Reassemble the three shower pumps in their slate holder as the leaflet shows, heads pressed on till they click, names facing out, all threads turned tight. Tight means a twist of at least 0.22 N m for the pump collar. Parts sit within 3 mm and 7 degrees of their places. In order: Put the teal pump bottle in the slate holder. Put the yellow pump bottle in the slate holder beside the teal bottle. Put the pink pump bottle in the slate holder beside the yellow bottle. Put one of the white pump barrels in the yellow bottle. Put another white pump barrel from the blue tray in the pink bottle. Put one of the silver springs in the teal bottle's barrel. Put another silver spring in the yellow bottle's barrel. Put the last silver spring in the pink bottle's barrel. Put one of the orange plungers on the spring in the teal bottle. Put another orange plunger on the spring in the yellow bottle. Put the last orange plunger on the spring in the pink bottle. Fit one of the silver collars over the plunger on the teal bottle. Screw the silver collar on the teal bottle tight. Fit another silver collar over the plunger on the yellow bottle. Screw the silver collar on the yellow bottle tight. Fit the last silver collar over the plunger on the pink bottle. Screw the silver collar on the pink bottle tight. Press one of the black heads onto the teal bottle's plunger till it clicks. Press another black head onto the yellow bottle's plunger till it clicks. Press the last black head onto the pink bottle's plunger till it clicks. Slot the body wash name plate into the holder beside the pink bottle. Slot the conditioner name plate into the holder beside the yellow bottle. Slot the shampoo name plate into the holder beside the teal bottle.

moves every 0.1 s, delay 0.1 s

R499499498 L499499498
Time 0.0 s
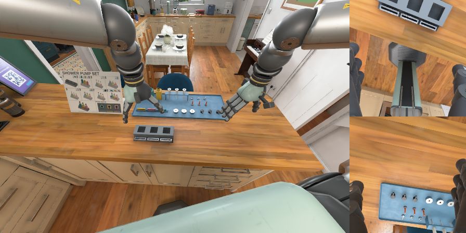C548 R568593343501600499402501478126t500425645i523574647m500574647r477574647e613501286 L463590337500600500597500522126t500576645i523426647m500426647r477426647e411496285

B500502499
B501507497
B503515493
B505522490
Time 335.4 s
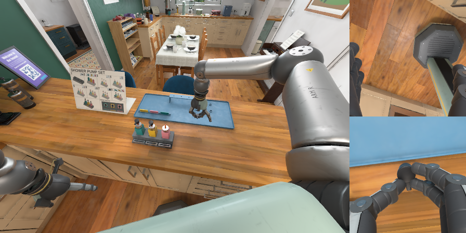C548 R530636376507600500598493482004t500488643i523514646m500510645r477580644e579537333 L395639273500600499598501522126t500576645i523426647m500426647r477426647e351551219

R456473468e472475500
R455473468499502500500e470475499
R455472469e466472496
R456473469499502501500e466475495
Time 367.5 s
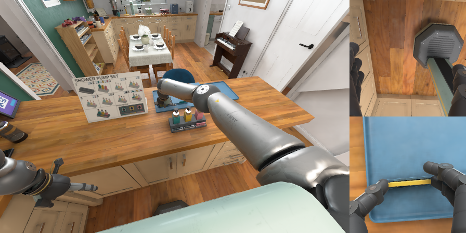C548 R474656425491586550598498522056t500465644i523530646m500539647r477590639e525567333 L395640273500600499598501522126t500576645i523426647m500426647r477426647e352550219

R501493498t500503500i500501500m500492499
R502486497t500502500i500504501m500493500r500503498
R505476494t500502500r500506496
R509468488t500502500i500503501m500494500r500508494
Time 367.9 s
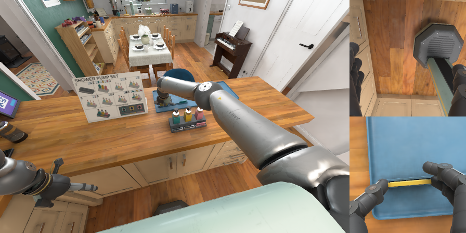C548 R475652424491586550597498522058t500464645i523530646m500540647r477587641e526564333 L395640273500600499598501522126t500576645i523426647m500426647r477426647e352550219

R517462478i500502500r500507495e544472512
R523461468t500504500i500501500m500492499r500506495e552473509
R526460463t500505499i500499500m500491499r500505496e551473504
R526462460t500507499i500498500m500490499r500501499
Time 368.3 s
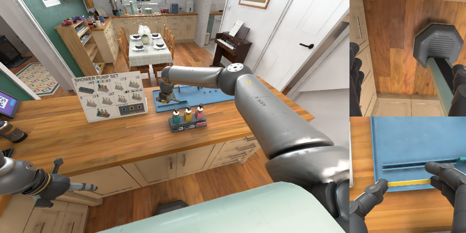C548 R482636414491586551598498522058t500463645i523532646m500539647r477593638e545552338 L395639273500600499598501522126t500576645i523426647m500426647r477426647e352551219

R527465459r500499500
R528465460t500506499m500492499
R529467459t500505499e537476491
R532472457500500500500t500504499i500501499m500493499r500505497e538476488
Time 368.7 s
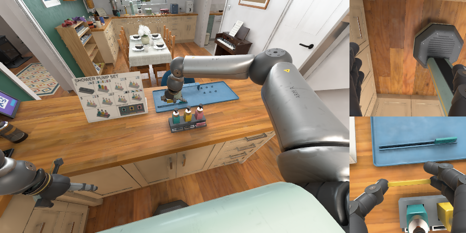C548 R493621397490585551597498522058t500463645i523530646m500539647r477587641e565541337 L395640273500600499598501522126t500576645i523426647m500426647r477426647e352551219

R536480456504500500500t500503500i500502500m500494500r500507495
R540489455508500499500m500494499r500508494
R542497455511500499500t500505499i500500501m500492499
R541503456511500499500t500508499i500498500m500490499r500503497
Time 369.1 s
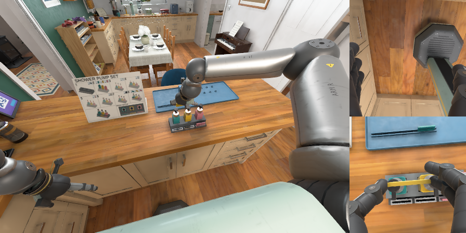C548 R508613378490580559597496522058t500463645i523532646m500539647r477591639e583534331 L395640273500600499598501522126t500576645i523426647m500426647r477426647e351551219

R538515461510501499500r500501499
R532529468509501499500m500491499r500500499
R519545481t500506499m500492499
R507553495502500500500t500504499i500501500m500493499r500504497
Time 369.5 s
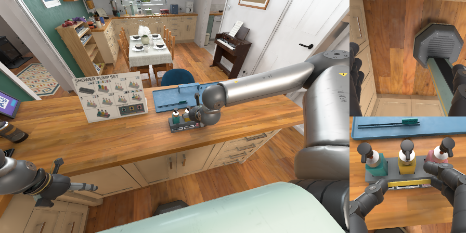C548 R522622364491571570597492521057t500464645i523530646m500539647r477587641e594539327 L394640274500600499598501522126t500576645i523426647m500426647r477426647e351551220

R502552504t500503499i500502500m500494499r500507495
R501546507i500503500r500509494
R499535510i500502500
R497526512t500507499i500499499m500491499
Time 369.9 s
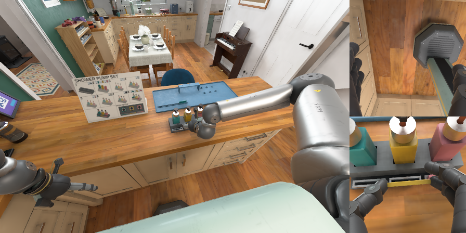C548 R523643365491571570597491521058t500463645i523532646m500539647r477591639e596554327 L395640273500600499598501522126t500576645i523426647m500426647r477426647e351550219

R496516513t500510499i500495499m500489499r500500499
R497509510t500511498i500495499m500488498r500497502
R499504506t500510499r500496502
Rt500507499i500500501m500490499r500499501
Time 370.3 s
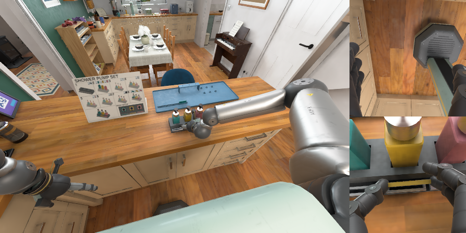C548 R522650371491571570597491521057t500464645i523528645m500539647r477590640e596558327 L395640273500600499598501522126t500576645i523426647m500426647r477426647e351551220

Rt500505500i500502501m500492500
Rt500503500i500504501r500504497
R500499499m500493499r500505496
Rt500502499i500503500m500494499r500506495
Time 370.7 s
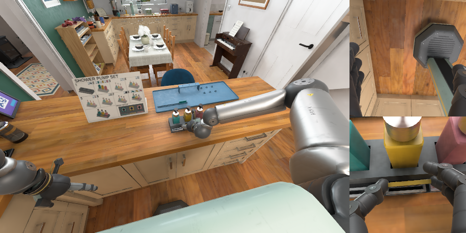C548 R522650371491570570597491522058t500464645i523530646m500539647r477588641e596558327 L395640273500600499598501522126t500576645i523426647m500426647r477426647e351551220

R499500498r500508494
R498503495t500504499m500492499
R498504494t500507499i500498499m500490499
R500505494t500511498i500495499m500488498r500502498
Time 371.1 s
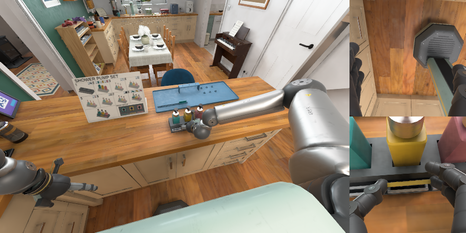C548 R521651370491571570597491522058t500463645i523532646m500539647r477591638e596558328 L395640273500600499598501522126t500576645i523426647m500426647r477426647e351550220

R502504495t500512498i500495499r500499500
R502502496t500510499r500499501
R502500496t500508499i500500501m500490499
R501500496t500505500i500502501m500491500r500502499
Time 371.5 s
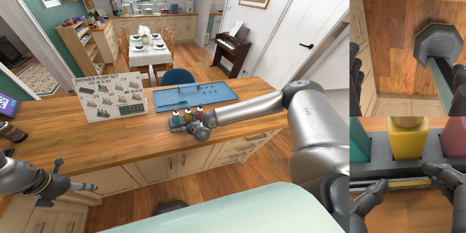C548 R521652369491570570597491522057t500465645i523528645m500539647r477588641e595559328 L395640273500600499598501522126t500576645i523426647m500426647r477426647e351551220

R500500497t500503500i500503501m500492500r500502498
R499500498i500503500m500493499r500503498
R497500500t500502500i500503500r500504497
R496500502i500503500m500494499
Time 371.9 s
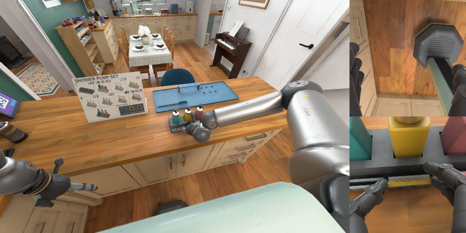C548 R521653368491570570597491522058t500464645i523531646m500539647r477591638e595560328 L395640273500600499598501522126t500576645i523426647m500426647r477426647e351551220

R497500503500500501500t500503499i500501500m500493499r500504497
R498501503499500502500t500505499i500498500m500488499r500504497
R500501502499500503500t500505499i500497500m500486499r500501499
R501501501499500505500m500488499r500497502
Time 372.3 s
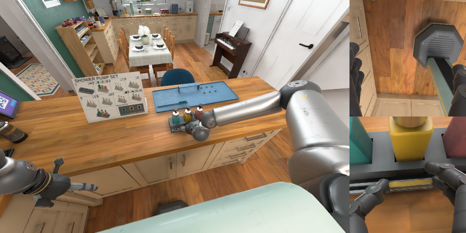C548 R520653370490571570597493521058t500465645i523531646m500541647r477594636e594560328 L394640273500600499598501522126t500576645i523426647m500426647r477426647e351551220

R501501500i500499500m500490500r500496503
R501500499500500502500t500503500i500501500r500496503
Rt500502500i500502500m500492499r500499501
Rt500501500i500503500m500492499r500503498
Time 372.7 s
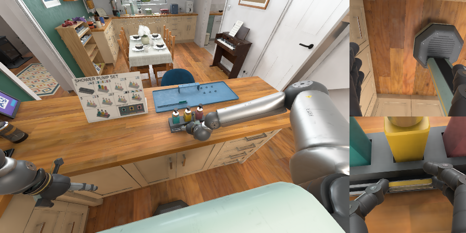C548 R520654370487571569598497521058t500465645i523530646m500541647r477590639e597559327 L394640273500600499598501522126t500576645i523426647m500426647r477426647e351551220

Rm500493499r500505496
Ri500501500m500494500r500504497
Rt500501500i500499500m500498500r500499500
Rt500499500m500501500r500498501
R500499499i500499500r500499501
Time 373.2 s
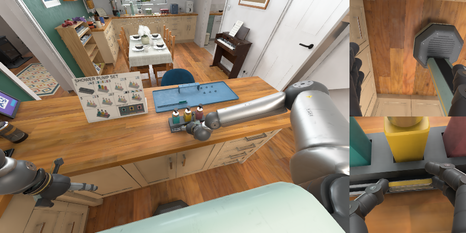C548 R520654370487571569598497521059t500464645i523532646m500541647r477591638e597559326 L394640273500600499598501522126t500576645i523426647m500426647r477426647e351550220

Rt500499500i500501500
Rt500498500i500502500m500501500
hold
Rt500498500i500502500m500501500
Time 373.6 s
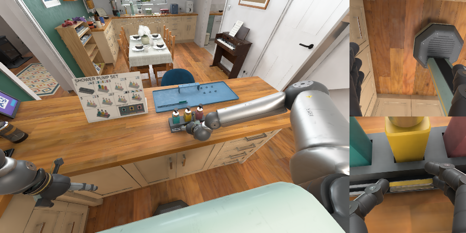C548 R520654370487571569598497521062t500464645i523532646m500543647r477589640e597559326 L395640273500600499598501522126t500576645i523426647m500426647r477426647e351550220

hold
hold
hold
hold
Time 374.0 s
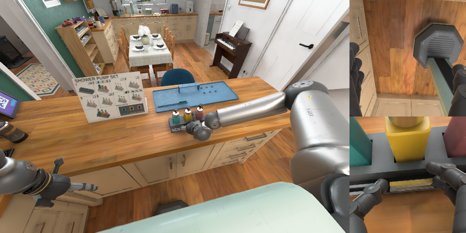C548 R520654370487571569598497521064t500462645i523534646m500544647r477589640e597559326 L395640273500600499598501522126t500576645i523426647m500426647r477426647e351550220

R500499499
R500499500
hold
hold
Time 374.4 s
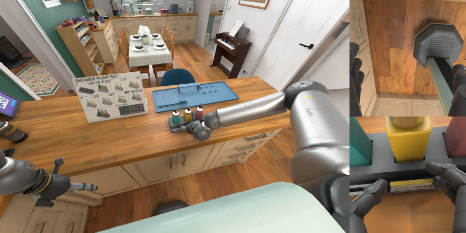C548 R520654370487571569598497521064t500462645i523534646m500544647r477589640e597559327 L395640273500600499598501522126t500576645i523426647m500426647r477426647e351551220

hold
R501496495
R502490491
R504479486e506491498
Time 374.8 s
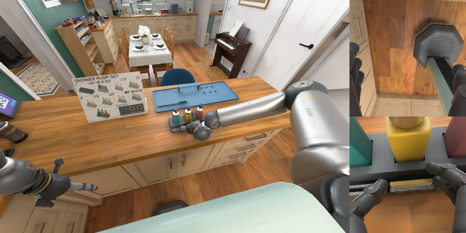C548 R520653369487571569598497521064t500462645i523534646m500544647r477589640e597559326 L395640273500600499598501522126t500576645i523426647m500426647r477426647e351551220

R505468484t500499500i500501500r500502498e504486497
R503456487t500498500i500504500m500499500r500506496e500479500
R502447491499500500500m500498500r500505496e496471501 Le501503501
R502442497t500499500m500497500r500511491e496464499
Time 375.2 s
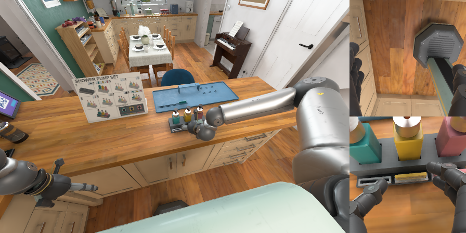C548 R521641364486571570598498521065t500461645i523535646m500544647r477589640e599554325 L395641273500600499598501522126t500576645i523426647m500426647r477426647e351551220

R502444504499500499500m500497500e498464497
R500453522496500498500m500497500r500508494
R498467540491500497500m500497500
R496482552488500497500m500497500
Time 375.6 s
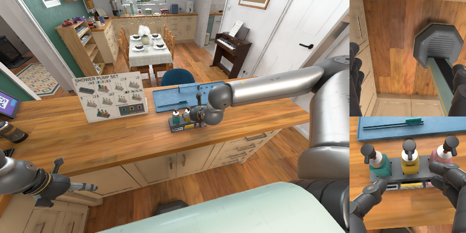C548 R521618367486573567598498522062t500461645i523537646m500541647r477595635e600540324 L395640273500600499598501522126t500576645i523426647m500426647r477426647e351551220

R494494557487499498500r500504496
R494506558489499498500r500504496
R494514555493500499500e472506516
R495522551497500500500r500502498e470508516
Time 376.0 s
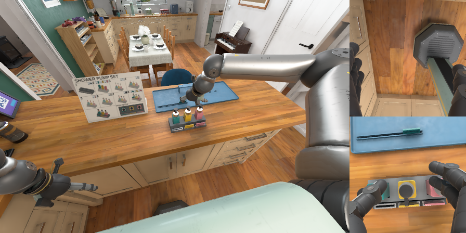C548 R519615391489584553597498523060t500461645i523538646m500538647r477599633e593538327 L394640273499600499598501522126t500576645i523426647m500426647r477426647e351551220

R495527548e471515515
R495531547501500500500
R495533546r500503498
R495535545
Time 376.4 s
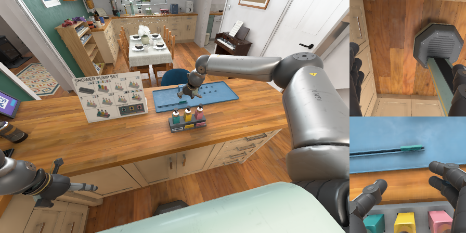C548 R516626412489586549597499523060t500461645i523538646m500538647r477597634e580543334 L395639273500600499598501522126t500576645i523426647m500426647r477426647e351551219

R495536543r500504496
R496535533r500504496
R497533522r500503497
R500525511
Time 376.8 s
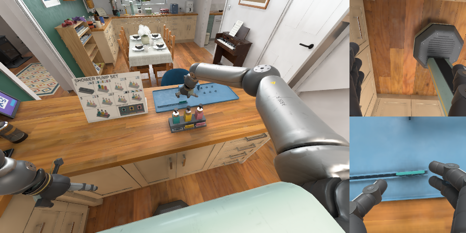C548 R513641430489586549597499523060t500461645i523538646m500538647r477601631e564554338 L395640273500600499598501522126t500576645i523426647m500426647r477426647e351551219

R501516503
R501507499
hold
hold
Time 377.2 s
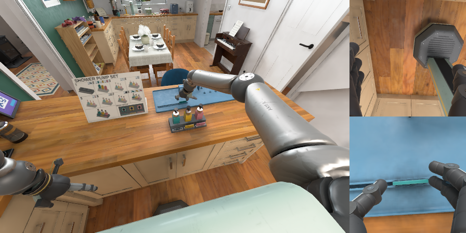C548 R512649434489586550597499523060t500461645i523538646m500538647r477602629e558560338 L395640273500600499598501522126t500576645i523426647m500426647r477426647e351551219

R503503499
R504508499
R504513499500500499500
R503515499t500502500i500499501m500498500
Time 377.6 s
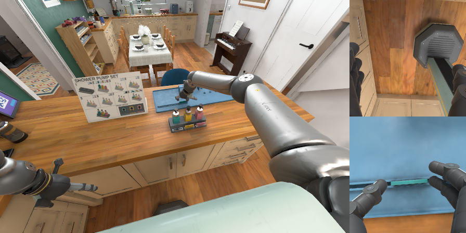C548 R513651434490586550597499523060t500461645i523538646m500538647r477602629e558561338 L395640273500600499598501522126t500576645i523426647m500426647r477426647e352551219

R502514499t500501500m500499500
R501509499501500500500t500505500i500496500m500496500r500498502
R501505498t500509499i500493499m500493499r500495504
Rt500512498i500492498m500490498r500494505
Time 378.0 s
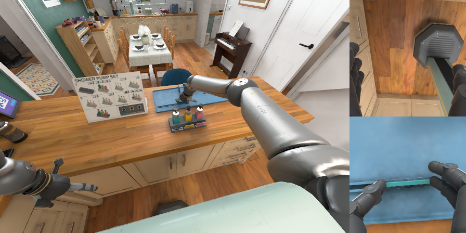C548 R513656434490586551597497523059t500461645i523536647m500538647r477602629e556564338 L395640273500600499598501522126t500576645i523426647m500426647r477426647e352551219

Rt500510498r500494505
Rt500511498i500495499m500487498r500494505
Rt500507499i500498500m500491499r500496503
Rt500502500i500501500m500497500r500501499
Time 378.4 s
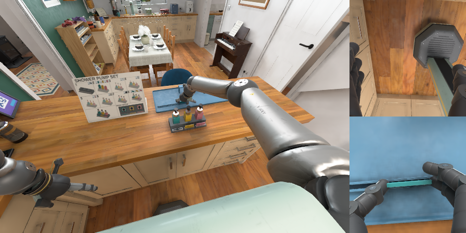C548 R514657434490586551597497523056t500465644i523528645m500538646r477594636e556565338 L395640273500600499598501522126t500576645i523426647m500426647r477426647e351551219

Rt500499500i500503500m500501500r500504497
Rt500498500
Rt500498500i500503500m500501500
Rt500498500i500503500m500501500
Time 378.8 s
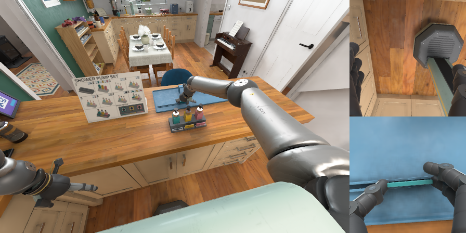C548 R514657434490586551597497523060t500463644i523531645m500540647r477598633e556565338 L395640273500600499598501522126t500576645i523426647m500426647r477426647e351551219

Rt500497500m500502500
hold
Rt500499500
R501498499t500499500i500504501m500499500r500502498
R501497499i500505501r500503497
R501496499m500498500r500504497
Rm500497500
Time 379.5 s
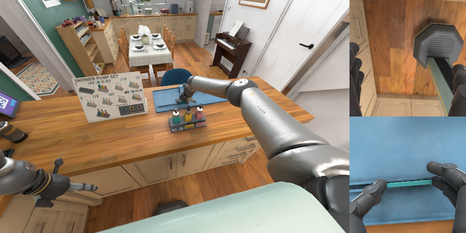C548 R513657434490586551597497523063t500461644i523535646m500541647r477599632e556565338 L395640273500600499598501522126t500576645i523426647m500426647r477426647e351551219

hold
Rt500502501i500499501r500501499
Rt500503501i500497501m500496500
Rt500503500i500498500m500498500
Rt500507499i500495499m500495499r500498502
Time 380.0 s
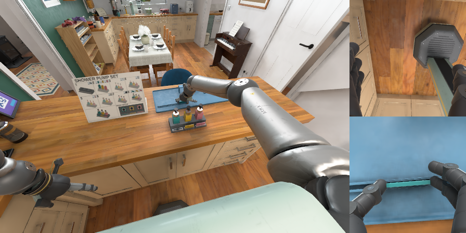C548 R514656434490586551597497523060t500461645i523536647m500539647r477602630e556564338 L395640273500600499598501522126t500576645i523426647m500426647r477426647e351551219

Rt500511498i500493499m500491499r500495504
Rr500492506
Rt500511498i500494499m500488498r500493505
Rt500509499m500489499r500493505
